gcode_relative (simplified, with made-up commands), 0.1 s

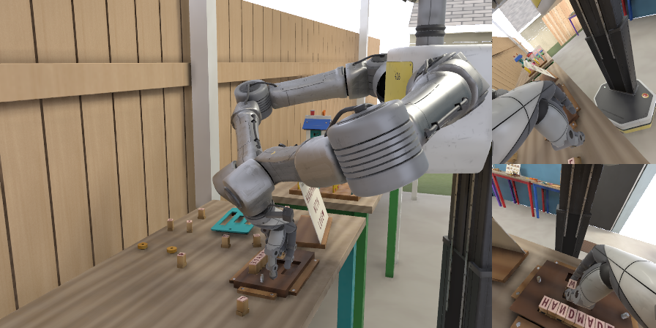R 400 -39 68, -8 -37 -92, -93 37 -6, 6, tips 16 35 134, 17 66 135, 7 48 67, -11 46 60. L 407 198 112, 0 0 -100, 51 86 0, 25, tips 14 -22 134, 16 -80 136, 7 -47 80, -11 -44 71. Base. Camera 448 1145 543, 3 -98 -21, -100 -3 -1

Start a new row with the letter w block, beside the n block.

T1 G91 G1 X0.3 Y0.3 Z-3.4 A-0.5 B-0.3 C0.0 S0.0
T2 G91 G1 X0.0 Y0.0 Z0.0 A0.0 B0.0 C0.0 S24.7
